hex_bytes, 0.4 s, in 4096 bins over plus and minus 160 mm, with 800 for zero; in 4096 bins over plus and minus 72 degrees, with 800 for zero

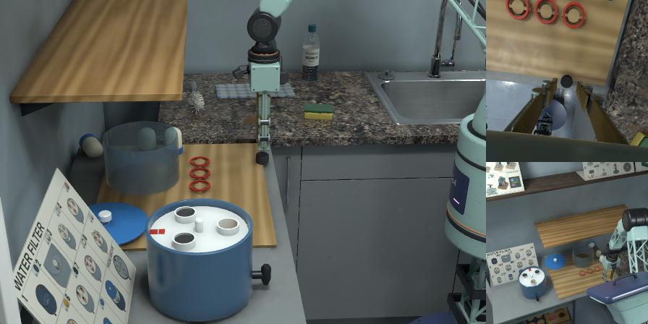R 61 870 1907, 0 100 0, -5 0 100, 54. Camera 946, 0 45 90, 100 0 0

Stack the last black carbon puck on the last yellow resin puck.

8057F98F9800800800B1E
